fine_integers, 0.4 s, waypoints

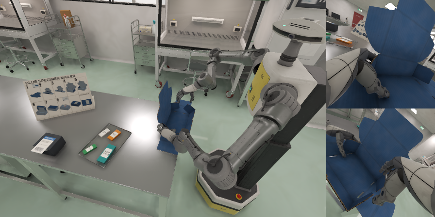R 520 -96 126, 10 1 -99, 92 37 10, 81, tips 11 3 134, 25 100 135, 6 100 135, -12 100 131. L 594 119 32, 15 -85 -50, -98 -5 -20, 91, tips 10 2 134, 25 -105 135, 6 -104 135, -12 -99 131. Base. Camera 427 873 894, 20 -72 -66, -96 -29 3
51972,-9643,12639,17164,25334,1047,8068,1077,277,13375,2495,9976,13504,634,9954,13518,-1171,10015,13134,59448,11860,3215,15929,-16978,11218,9083,990,242,13409,2490,-10483,13545,649,-10438,13542,-1159,-9895,13122,0,0,0

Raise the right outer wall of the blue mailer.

48584,-13372,12058,19818,21842,2094,8535,1083,111,13375,2496,10207,13505,634,10183,13517,-1172,10244,13135,59515,11818,2792,15913,-17126,11408,8997,894,219,13406,2498,-10392,13568,652,-10371,13543,-1164,-9950,13124,2,0,0
